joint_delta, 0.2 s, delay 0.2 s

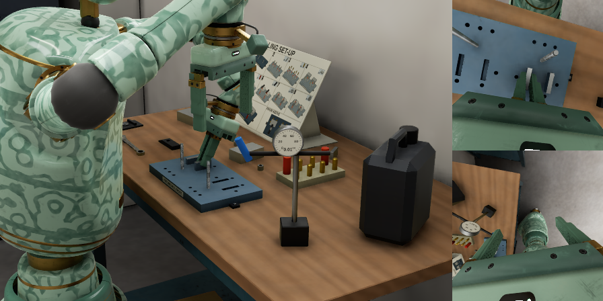R joints 148 67 -100 113 -119 147 -152, 397 -334 333, -1 0 -100, -61 -79 0, 110. L joints 108 58 -114 127 130 -82 116, 330 197 42, -38 -23 -90, -51 86 0, 9. Torso joints 225. Base. Camera 433 -1515 716, -3 94 -35, 100 3 -1

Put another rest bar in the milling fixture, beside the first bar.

L490497499495489507495491 B500500500
